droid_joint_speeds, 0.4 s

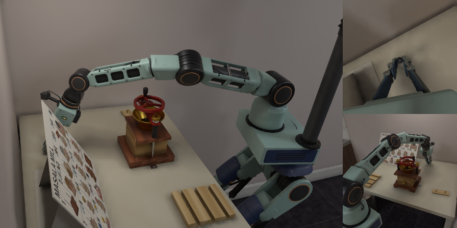R joints -10 71 -30 41 36 48 -13, 838 5 34, 42 0 -91, 1 -100 0, 20. Torso joints 302. Camera 648 1057 783, -19 -85 -50, -98 16 11

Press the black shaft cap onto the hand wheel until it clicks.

[-0.23, -0.62, -0.08, 0.86, 0.09, -0.12, -0.37, 0.93, 0.001]
